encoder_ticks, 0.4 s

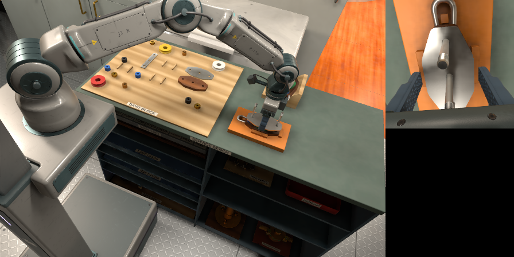R joints 44 69 -28 58 30 59 20, 428 -566 866, 0 0 -100, 100 -2 0, 75. Torso joints 586. Base. Camera -315 -535 1585, 62 20 -76, 38 -92 7
2553,2836,1732,2705,2392,2721,2273,75,586,0,0,2048

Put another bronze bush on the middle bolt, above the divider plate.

2529,2764,1696,2723,2390,2785,2276,75,586,0,0,2048
